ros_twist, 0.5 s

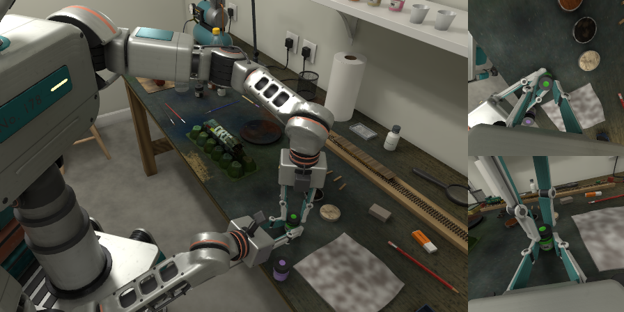R 647 122 22, 57 73 -36, 79 -62 0, 33. L 651 128 68, 0 0 -100, 99 12 0, 34. Camera 642 -445 706, -19 75 -64, 97 25 0

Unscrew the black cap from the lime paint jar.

right_twist: {linear: {x: 0.000, y: 0.000, z: 0.000}, angular: {x: 0.00, y: 0.00, z: 0.00}}
right_gripper: {position: 0.024}
left_twist: {linear: {x: 0.001, y: -0.001, z: 0.026}, angular: {x: 0.00, y: -0.01, z: 0.47}}
left_gripper: {position: 0.025}
